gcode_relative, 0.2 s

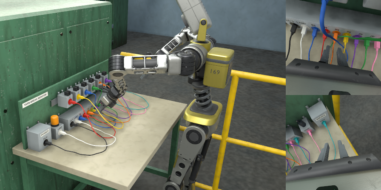R 437 -243 163, 56 -17 -81, -28 -96 1, 29. L 533 161 59, 59 9 -81, 2 -99 -10, 23. Base. Camera -284 1478 809, 36 -85 -38, -91 -41 6

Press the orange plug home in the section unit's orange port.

G4 P0
